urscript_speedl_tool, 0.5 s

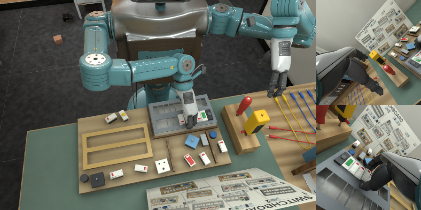R 118 770 410, 0 100 0, 19 0 -98, 48, tips 14 15 124, 22 78 125, 5 79 125. L 348 575 445, 0 100 0, -9 0 100, 96, tips 15 12 123, 21 -106 124, 4 -106 125. Camera 854, 0 86 52, 100 0 0

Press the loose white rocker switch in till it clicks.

speedl(in_tool([0.000, 0.000, -0.039, 0.00, 0.00, 0.00]), a=5) # right
rq_move(122) # right
set_thumb([0.002, 0.002, 0.000]) # right
set_index([-0.002, -0.001, 0.000]) # right
set_middle([0.000, 0.000, 0.000]) # right
speedl(in_tool([0.000, 0.000, 0.000, 0.00, 0.00, 0.00]), a=5) # left
rq_move(0) # left
set_thumb([0.000, 0.000, 0.000]) # left
set_index([0.000, 0.000, 0.000]) # left
set_middle([0.000, 0.000, 0.000]) # left
